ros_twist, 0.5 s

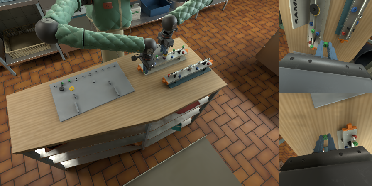R 724 61 142, 0 0 -100, -99 -15 0, 14. L 649 208 211, 0 0 -100, 99 15 0, 14. Base. Camera 1357 -246 938, -50 22 -84, 33 94 5

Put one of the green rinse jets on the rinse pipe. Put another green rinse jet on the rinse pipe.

right_twist: {linear: {x: 0.061, y: 0.235, z: 0.019}, angular: {x: 0.00, y: 0.00, z: 0.00}}
right_gripper: {position: 0.000}
left_twist: {linear: {x: 0.042, y: 0.238, z: -0.026}, angular: {x: 0.00, y: 0.00, z: 0.00}}
left_gripper: {position: 0.000}
cmd_vel: {linear: {x: 0.000, y: 0.000}, angular: {z: 0.000}}
